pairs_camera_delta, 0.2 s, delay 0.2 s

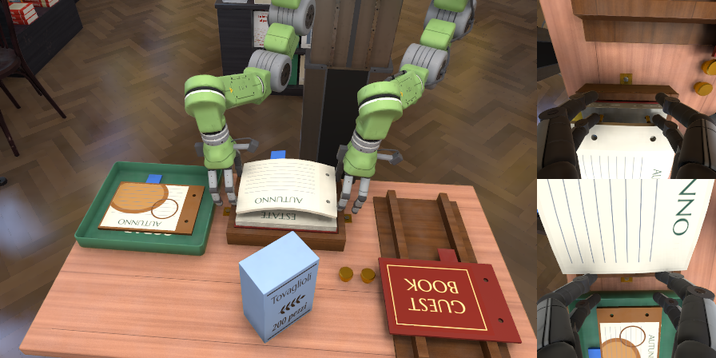R -95 18 958, 13 72 68, -8 69 -72, 80, tips 18 -48 146, 18 48 147, -18 48 147, -18 -48 147. L 186 32 938, -12 71 70, -8 69 -72, 79, tips 18 48 146, 18 -48 146, -18 -48 147, -18 48 147. Base. Camera 1609, 0 -72 -69

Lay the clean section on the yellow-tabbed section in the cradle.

R: position x=+2 y=+9 z=+8 rotation rx=-0.1 ry=+0.0 rz=+0.1 grip=-1 thumb thumb_x=+0 thumb_y=+0 thumb_z=+0 middle middle_x=+0 middle_y=+0 middle_z=+0 ring ring_x=+0 ring_y=-1 ring_z=+0 | L: position x=+3 y=+7 z=+6 rotation rx=-0.1 ry=-0.1 rz=-0.1 grip=+1 thumb thumb_x=+0 thumb_y=+0 thumb_z=+0 index index_x=+0 index_y=+0 index_z=+0 middle middle_x=+0 middle_y=+0 middle_z=+0 ring ring_x=+0 ring_y=+0 ring_z=+0 | base forward=+0 left=+0 turn_left=+0.0
